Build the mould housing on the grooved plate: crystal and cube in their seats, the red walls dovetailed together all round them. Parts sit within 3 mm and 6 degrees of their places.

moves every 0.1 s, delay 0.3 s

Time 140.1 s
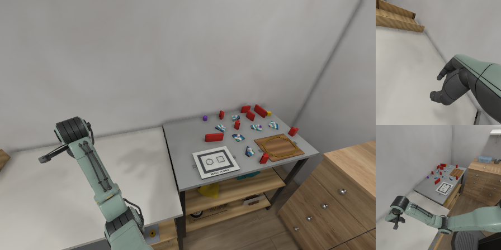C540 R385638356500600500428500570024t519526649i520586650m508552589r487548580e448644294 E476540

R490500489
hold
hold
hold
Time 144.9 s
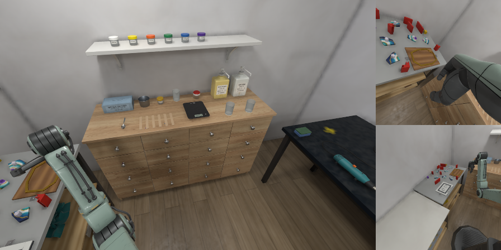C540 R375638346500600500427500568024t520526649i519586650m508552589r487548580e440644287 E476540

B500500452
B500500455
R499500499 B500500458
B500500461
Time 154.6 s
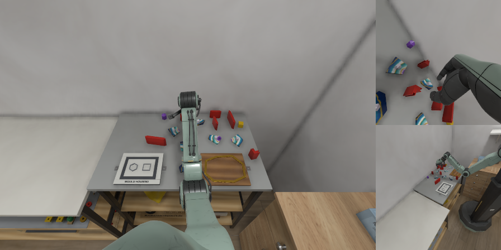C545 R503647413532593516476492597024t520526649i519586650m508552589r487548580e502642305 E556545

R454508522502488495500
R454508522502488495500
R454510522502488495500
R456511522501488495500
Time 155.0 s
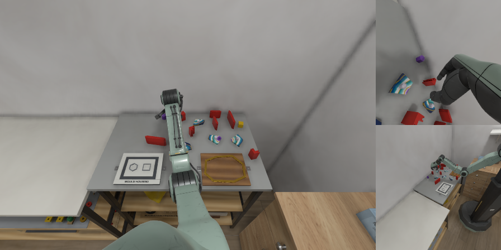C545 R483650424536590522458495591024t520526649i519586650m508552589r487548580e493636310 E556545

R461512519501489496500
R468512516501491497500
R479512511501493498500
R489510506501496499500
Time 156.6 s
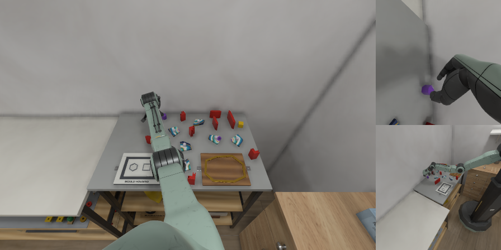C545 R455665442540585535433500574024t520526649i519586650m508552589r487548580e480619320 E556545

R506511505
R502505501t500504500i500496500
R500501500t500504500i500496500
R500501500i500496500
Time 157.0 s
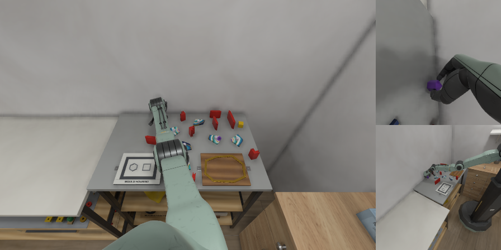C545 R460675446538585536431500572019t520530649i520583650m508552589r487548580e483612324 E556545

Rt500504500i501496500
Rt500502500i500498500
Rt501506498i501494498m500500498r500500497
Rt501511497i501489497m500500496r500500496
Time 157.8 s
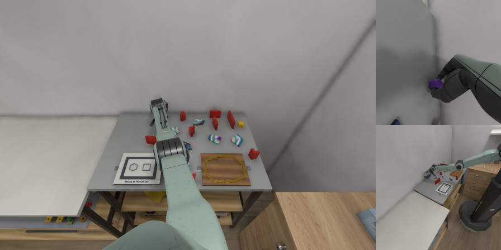C545 R460676447538585537431500572012t520534648i521579650m508552586r487548577e483611325 E556545

R496476486500497501500m500500496r500501497
R496477484500497501500
R494482477500495501500m500500496r500501497
R492486471501493501500
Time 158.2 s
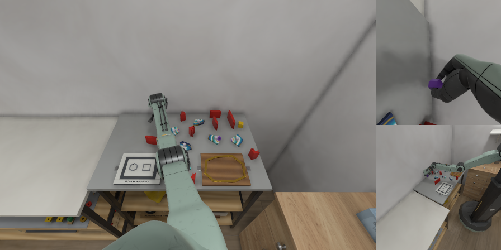C545 R459665444537585538429499570012t520535648i520579650m508552582r487548573e484618321 E556545

R491490466501492501500m500501497r500501497
R490494460500491502500
R488498455500490503500
R488500452500489503500m500501499r499502499
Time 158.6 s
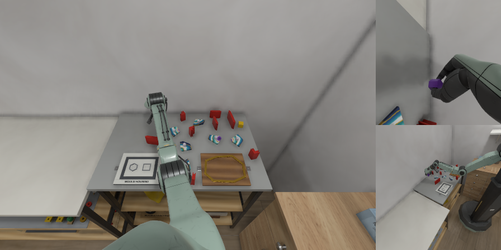C545 R456658433531585543423497564012t520535648i520579650m508552577r487550570e485629314 E556545

R487500451500488502500
R487500451500488502500
R487501451500489503500
R487501451500489503500
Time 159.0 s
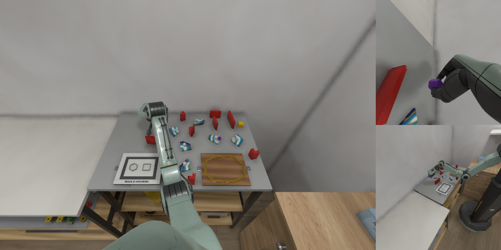C545 R450657414521585548414493551012t520535648i520579650m508554576r486551568e487643302 E556545

R487501451500488503500
R487501451500488503500
R487501452500488502500
R487502452500488502500
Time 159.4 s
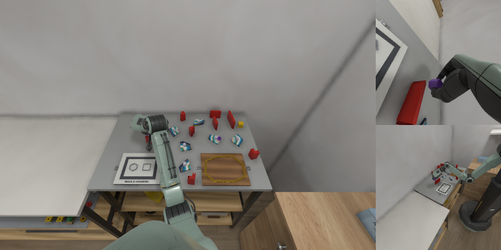C545 R443656392509585552407488535013t520535648i520579650m508554575r486552567e490653288 E556545

R487504452500488503500
R487509453500489503500
R489515457500490503500
R491522467500492502500
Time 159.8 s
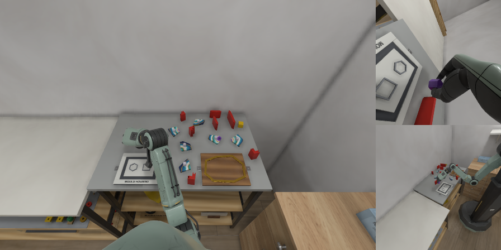C545 R437657371496584554403484517013t520535648i520579650m508554575r486552567e492661275 E556545

R494525478500494501500
R497523490
R499517497
R499508499
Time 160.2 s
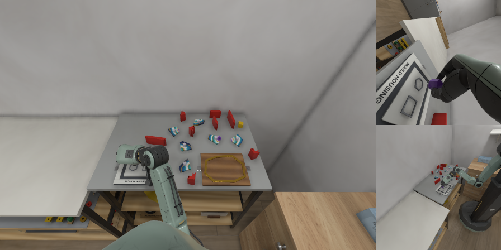C545 R431664355486583554402481504013t520535648i520579650m508554575r486552567e496666262 E556545

R500502500
hold
hold
R501503500498501501500
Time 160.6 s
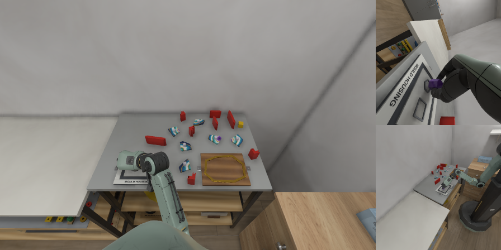C545 R431670353485583554402481502013t520535648i520579650m508554575r486552567e498667256 E556545

R501505500497501501500
R501505500
R501504500
R502503499
R503501499500501498500
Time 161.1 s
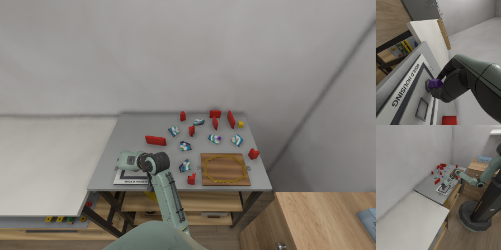C545 R431671353485584552402480504013t520535648i520579650m508554575r486552567e498667256 E556545

R500501500500501492500
R496501500500500487500
R495502500500500487500
R496502500500500490500t501510498i502487497
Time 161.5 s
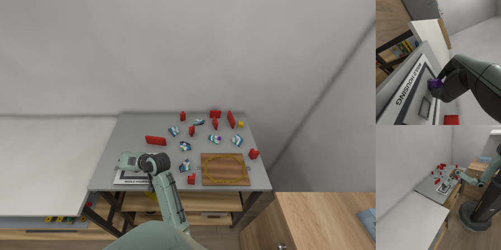C545 R432672353486584552402481504012t520535648i520579650m508554575r486552567e498668256 E556545

hold
hold
hold
Rt501505499i501494499
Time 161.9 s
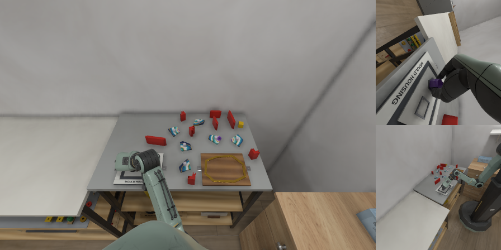C545 R431673353501586552400498504012t519536648i520579650m508554575r486552567e494666260 E556545

Rt500499500i500499500
Ri500501500
Rt500499500
Rt500499500i500501500
R500498500
R500487500t500495500i499504500m500500501r500500501
R501474501500501500500t500493500i499507499m500499506r500498505
R508467504499503501500i499505500m500499507r500499506
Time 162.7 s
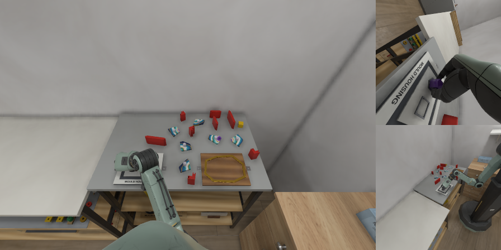C545 R431673353501586551400499504015t519533649i520581650m508554575r486552567e493666261 E556545

R517468509499506502500i500502500m500500507r500499506
R530476516498510503500m500500507r501499506
R541485522496514503500m500499506r501498505
R546492525496515504500r500498504
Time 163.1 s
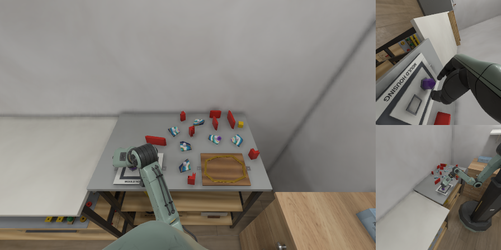C545 R432664354502586551400499506024t519527649i519587650m508553581r486551572e492664265 E556545

R547496525497516504500m500500502
R548499524497516504500m500500502
R547499524497516504500r500500501
R547500525497516503500
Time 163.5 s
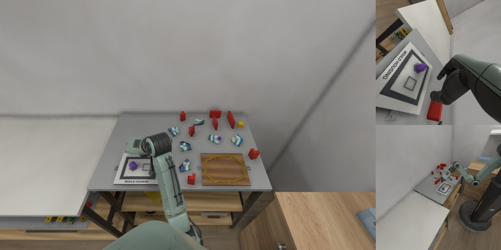C545 R449657362506588546403494525024t519526649i520587650m508552588r487549578e495663271 E556545

R547500525497516503500
R548499525497516504500
R548500525497516504500
R548499525497516504500
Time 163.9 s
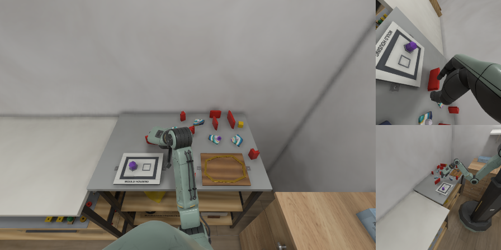C545 R470656372511591540413489548024t519526649i520587650m508552590r486548580e501662275 E556545

R547499525497516504500
R547499525497516503500
R547500524497515503500
R548500525497515504500
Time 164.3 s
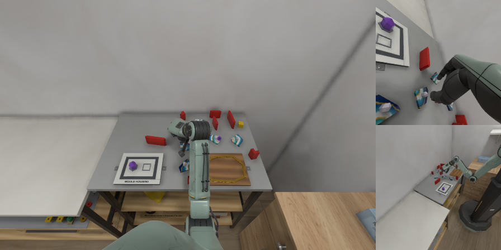C545 R492656382513594532428487568024t519526649i520587650m508552590r486548580e508659280 E556545

R548499525497516504500
R548499525497516504500
R547499525497516504500
R547499525497516503500
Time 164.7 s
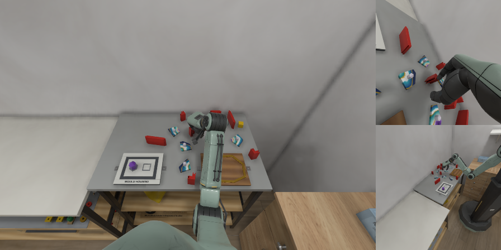C545 R513656393513596523446487583024t519526649i520587650m508552590r486548580e515655288 E556545

R548500525497516503500
R548500525497516504500
R548499525497516504500
R548499525498516503500
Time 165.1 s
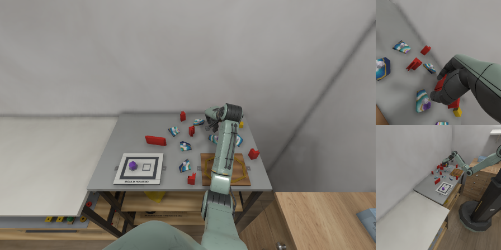C545 R534656403511598515469489594024t519526649i520587650m508552590r486548580e523648297 E556545

R548500524498515503500
R545500524497515503500
R543500523497514503500
R538501520498513503500
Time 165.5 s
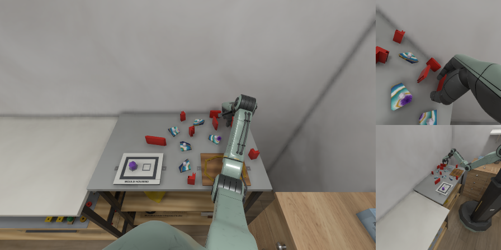C545 R556656413507599507494493600024t519526649i520587650m508552590r486548580e532637306 E556545

R534503517499511502500
R525505514500508501500
R516508509500506500500
R507508505500503500500
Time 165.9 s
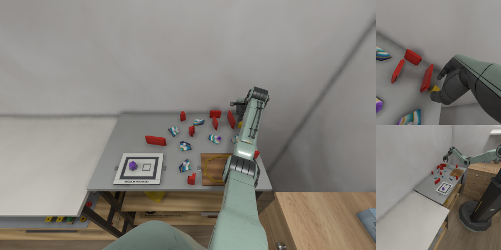C545 R575657422501600501515499599024t519526649i520587650m508552590r486548580e541621315 E556545

hold
R499500501
hold
hold
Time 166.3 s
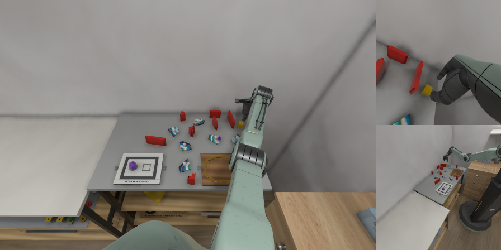C545 R584660426499600499524501597024t519526649i520587650m508552590r486548580e545613318 E556545

R500512501
R500524501
R499530500
R499529500500499500500t500501500i500498500
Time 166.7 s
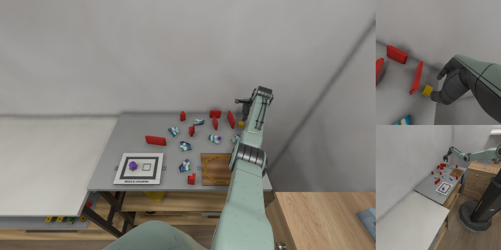C545 R583660426500600500524500597024t519526649i520587650m508552590r486548580e545613318 E556545

R499523500t500505500i500495500
R500515500i500495500
R500507500t500504500i500494500
R500503500t501504500i501494500
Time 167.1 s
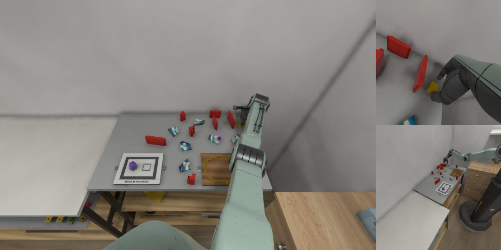C545 R583672426499600500523501597024t519526649i520587650m508552590r486548580e545613318 E556545

Rt500504500i501494500
Rt500504500i501494500
Rt500502499i500497499
Rt501507498i501492498m500500497r500500497
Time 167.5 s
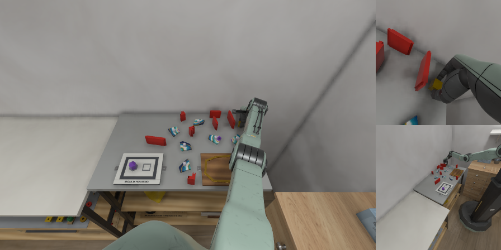C545 R583676426500600500523500597015t519532649i520580650m508552590r486548580e545613318 E556545

Rt501512497i501488496m500499496r500500496
R500498500i502488497
R500486500t501513497i502488497m500500496r500500497
R499473499m500500496r500500497
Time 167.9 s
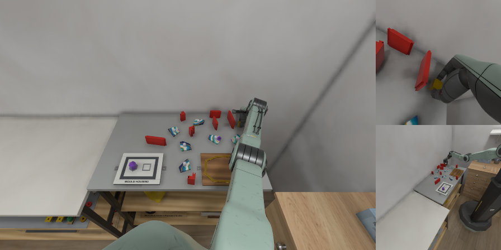C545 R583676426500600500523500597013t519533648i521578650m508552588r486548578e545613318 E556545

R495462497m500500496r500500497
R490459494500499499500m500500496r500501497
R482466490m500500496r500501497
R474477486500499500500
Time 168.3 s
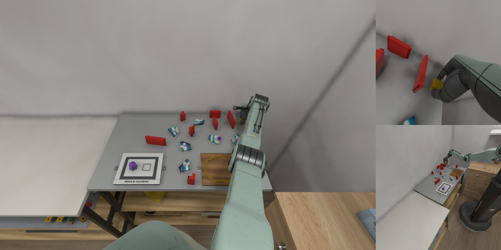C545 R583668426500600500523500597012t519533648i521577650m508552583r486548574e545614318 E556545

R469486482500499500500m500501497r500501497
R463493479501498499500
R458499477500498499500
R455501475500498499500t502513497m500501498r500502498
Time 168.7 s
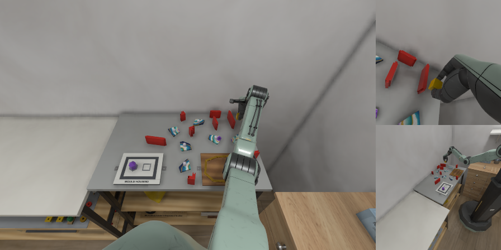C545 R574655422501600501522498598012t519533648i521577650m509552579r486549571e540621315 E556545

R454501475500498499500
R453501474500497499500
R453501474500497499500
R453501474500498499500
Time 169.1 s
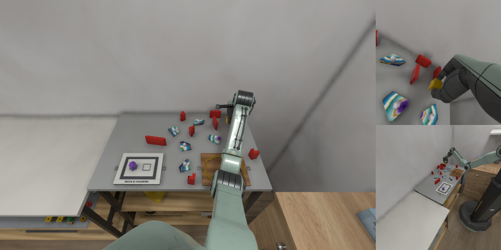C545 R556654412503600504519496598013t519534648i521577650m509553576r486551568e531636307 E556545

R453501474500498499500
R453501474500497499500
R453501474500497499500
R453501474500498499500
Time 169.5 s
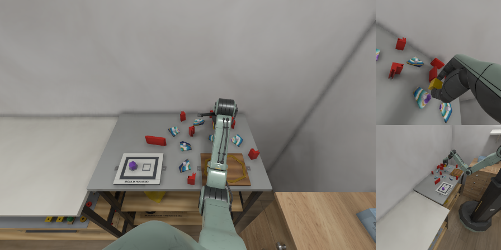C545 R535654401506600505516494598013t520534648i521577650m509554575r486552567e520646299 E556545

R453501474500498499500
R453500474500498499500
R453500474500498499500
R453501474500497499500
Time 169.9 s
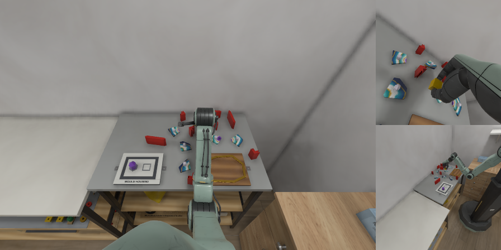C545 R515654390508599507513492599013t520534648i521577650m509554575r486552567e510654290 E556545

R453501475501497499500
R453501474501498499500
R453501474500498499500
R454500475500498499500
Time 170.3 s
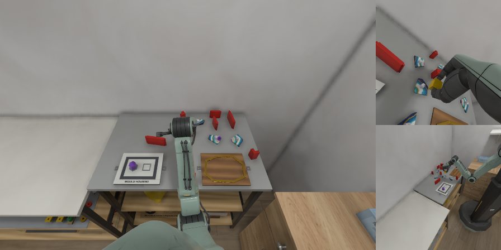C545 R494654379510599509509490599013t520534648i521577650m509554575r486552567e501658282 E556545

R454500474500498499500
R454501474501498499500
R454504475501498499500
R456511475500498499500
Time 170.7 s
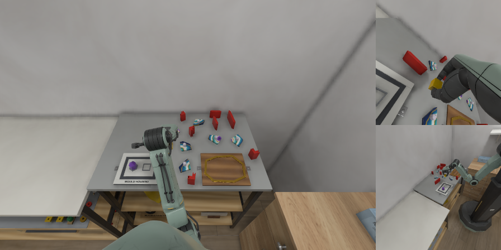C545 R474654368512599511506489599013t520534648i521577650m509554575r486552567e492661275 E556545

R460518477500498499500
R471525484500498499500
R482529490
R492525495
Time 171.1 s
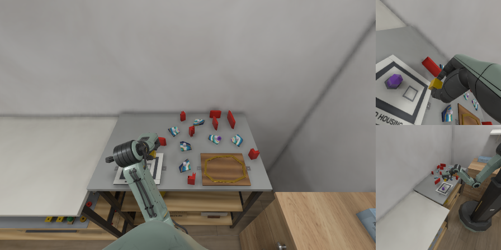C545 R454657357513598513503487599013t520534648i521577650m509554575r486552567e485662268 E556545

R498518499
R500509500
hold
hold
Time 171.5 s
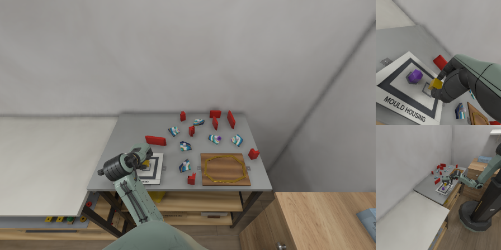C545 R446668353514598513502487599013t520534648i521577650m509554575r486552567e486664261 E556545

hold
R500502500501500500500
R500504499501501500500
R500505498501501500500
R500504499
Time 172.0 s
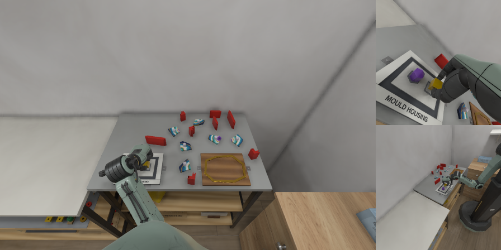C545 R447670353514598513502487599013t520534648i521577650m509554575r486552567e487665260 E556545

R499503498
R498501498499500501500
R500501500495500505500
R503502504490500509500
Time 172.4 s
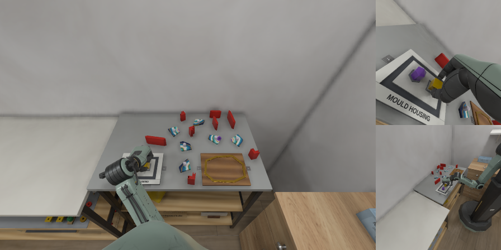C545 R446672353514598514503486599013t520534648i521577650m509554575r486552567e488665258 E556545

R504503505490500509500
R504502503494500507500
R502501501497500504500
hold
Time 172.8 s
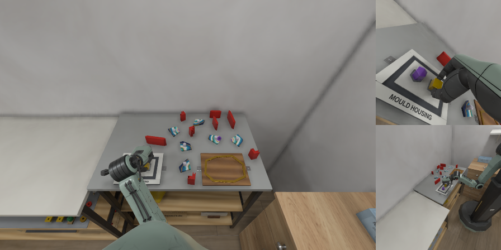C545 R446673353507600507503493600013t520534648i521578650m509554575r486552567e488665261 E556545

hold
Rt502509498i501490497
Rt500503499i500497499
R500500500500501500500t500499500i500501500
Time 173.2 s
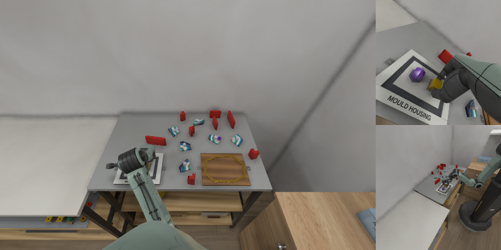C545 R447673354500600500504500600013t520534648i521578650m509554575r486552567e489664263 E556545

hold
Rt500499500i500501500
R500498500
R500487500t500498500i500502500
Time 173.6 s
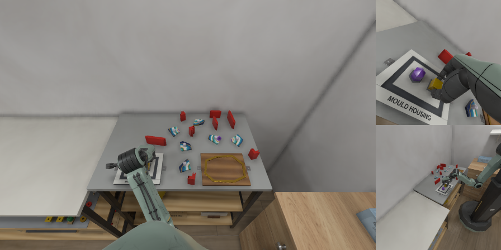C545 R447673354500600500504500600015t520532648i520579650m509554575r486552567e488664263 E556545

R501474501t500494500i499506500m500499503r500499502
R504468508500502500500t500492500i499508500m500499507r500497507
R509469518501506501500t500494500m499501508r500497508
R516476531501511502500t500498500m499500507r500498508
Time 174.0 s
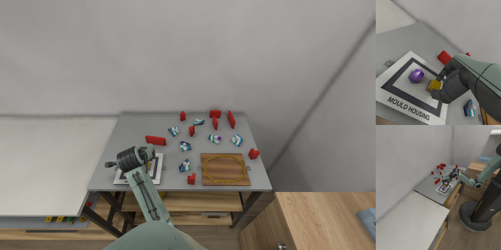C545 R447669354500600501505499600017t520531648i520581650m509554575r486552567e488664264 E556545

R522485541501514502500m500500507r500499506
R525492546501515502500m500500503
R525497547502516503500m500500503
R525499547503516503500m500500502r500500501
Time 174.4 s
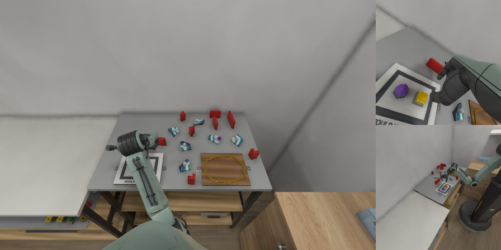C545 R452658364498600502516499599027t519524648i519588650m508553585r486549576e484659275 E556545

R526500547503516503500
R526500547503516503500
R525500547503517503500m500500501
R525500547503517503500
